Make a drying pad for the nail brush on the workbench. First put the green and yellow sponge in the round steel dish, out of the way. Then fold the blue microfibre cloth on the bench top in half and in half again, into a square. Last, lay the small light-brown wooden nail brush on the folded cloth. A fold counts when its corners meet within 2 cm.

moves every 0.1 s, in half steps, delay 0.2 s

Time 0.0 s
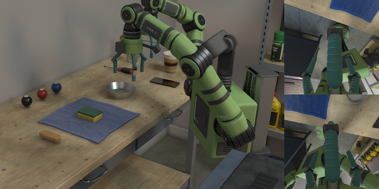C523 R512645715500600500477500597102e563619751 L495639633500600500477500597102e549613601

hold
R492506498500498500500
R480516493500492500500
R460534486500484500500
R438552479500476500500
R418568472500470500500
R405578468500464500500
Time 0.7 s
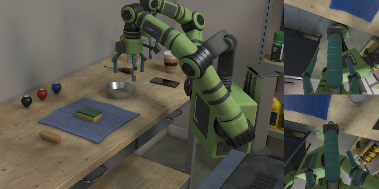C523 R510647714500600500474500597102e562619751 L495639633500600500477500597102e549613601

R398584465500462500500
R396586464500460500500e407518485
R396586464498460501500e402526483
R396586464498460501500e403528478
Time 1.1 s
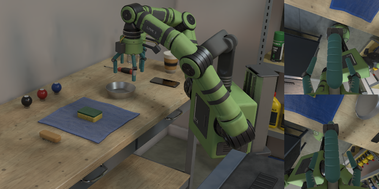C523 R497658710500600500458500591102e551620749 L495639633500600500477500597102e549613601

R396586464498460501500e402536476
R396588464499460503500e402540472
R396588464499460503500e404544466
R396588464499460503500e405552464
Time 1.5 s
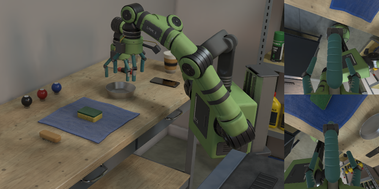C523 R481671704501600500440500580102e535623746 L495639633500600500477500597102e549613601

R398584465498462501500e410550456
R404580466498464501500e418548451
R417568470499470503500
R435552477499476503500
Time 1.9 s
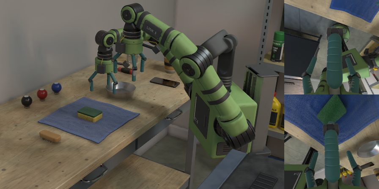C523 R465684698501600500424500565102e520630740 L495639633500600500477500597102e549613601

R457534485499484503500
hold
hold
hold
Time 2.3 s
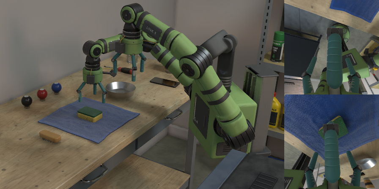C523 R454693695501600500416500554102e511636734 L494639633500600500477500597102e549614601

hold
R500502500
R500512500
R500526500
R500544500
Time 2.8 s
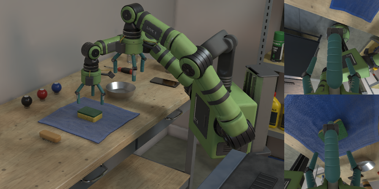C523 R452695694500600500415500552102e511636733 L495639633500600500477500597102e549614601

R499558498
R499566498
R499568498500502500500
R500560500
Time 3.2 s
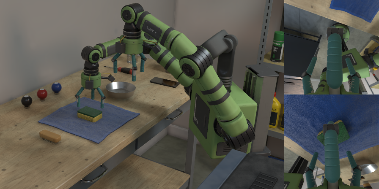C523 R453699694500600500415500552102e510638734 L495639633500600500477500597102e549614601

R500548500
R502530499
hold
hold
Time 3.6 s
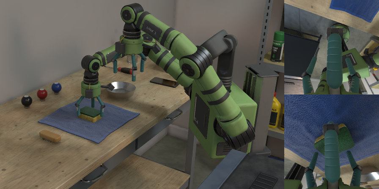C523 R452710694500600500415500553102e508641734 L495639633500600500477500597102e549614601

R500502500
hold
hold
R500500500500500500464
hold
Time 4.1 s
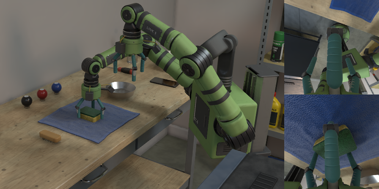C523 R452712694500600500415500553102e508642735 L495639633500600500477500597102e549614601

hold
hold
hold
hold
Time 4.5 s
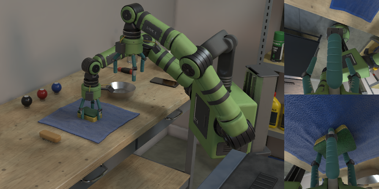C523 R452711694500600500415500553068e508642735 L495639633500600500477500597102e549614601

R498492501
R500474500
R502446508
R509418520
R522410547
